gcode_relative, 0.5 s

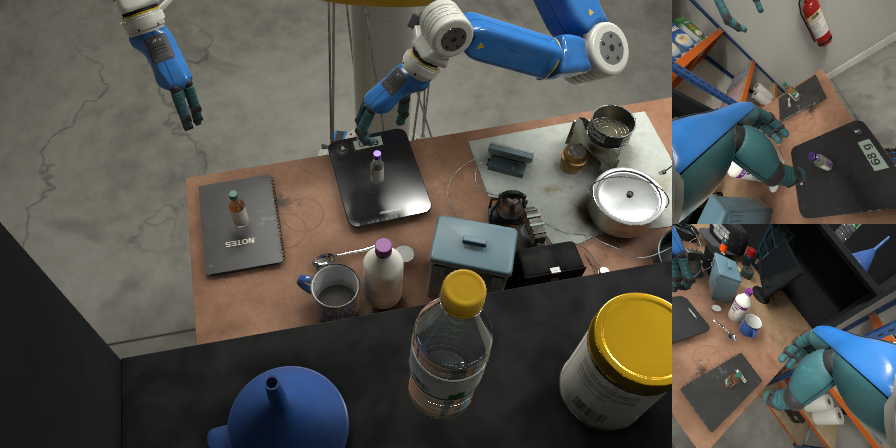R 493 -267 312, 0 0 -100, 84 54 0, 49, tips 15 15 124, 21 79 126, 4 79 125. L 397 49 181, 0 0 -100, -61 79 0, 55, tips 15 -12 125, 21 -82 126, 4 -82 125. Base. Camera 1205 123 1154, -52 -11 -85, -14 99 -5

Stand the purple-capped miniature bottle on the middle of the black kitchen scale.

T2 G91 G1 X0.0 Y7.1 Z13.4 A0.0 B0.0 C0.0 S54.4
